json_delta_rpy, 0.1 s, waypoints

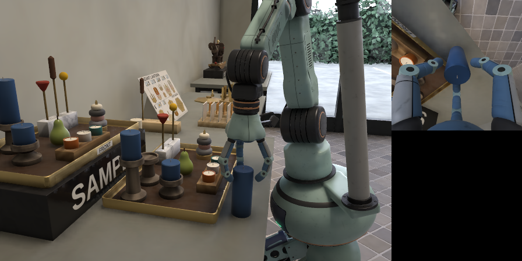R 218 250 110, -1 0 -100, 5 100 0, 61, tips 0 -38 146, 33 19 146, -33 19 146. Base. Camera 391 941 428, -8 -95 -29, -100 8 1

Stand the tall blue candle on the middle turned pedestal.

{"arm": {"position": {"x": 0.6, "y": -0.1, "z": -0.6}, "rotation": {"roll": -0.5, "pitch": -0.7, "yaw": 0.0}, "grip": 0.36, "thumb": {"thumb_x": 0.0, "thumb_y": 4.0, "thumb_z": 0.0}, "index": {"index_x": -4.0, "index_y": -2.0, "index_z": 0.0}, "middle": {"middle_x": 4.0, "middle_y": -2.0, "middle_z": 0.0}}, "base": {"forward": -0.7, "left": 0.2, "turn_left": 0.0}}
